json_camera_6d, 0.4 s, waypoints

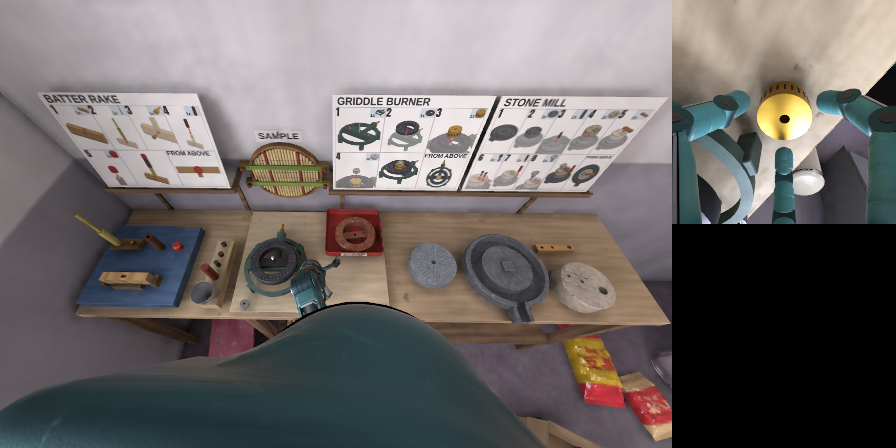R -77 227 874, 0 55 83, 0 83 -55, 65, tips 0 -42 152, 35 20 153, -35 20 153. Base. Camera 1715, 0 -55 -84
{"arm": {"position": [-0.077, 0.227, 0.874], "rotation": [1.000, 0.004, -0.001, -0.004, 0.833, -0.553], "gripper": 0.065, "thumb": [0.000, -0.042, 0.152], "index": [0.035, 0.020, 0.153], "middle": [-0.035, 0.020, 0.153]}, "base": [0.000, 0.000, 0.000]}

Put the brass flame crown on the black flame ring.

{"arm": {"position": [-0.077, 0.235, 0.886], "rotation": [1.000, 0.005, 0.001, -0.004, 0.835, -0.550], "gripper": 0.065, "thumb": [0.000, -0.041, 0.152], "index": [0.036, 0.020, 0.153], "middle": [-0.036, 0.020, 0.153]}, "base": [0.000, 0.000, 0.000]}
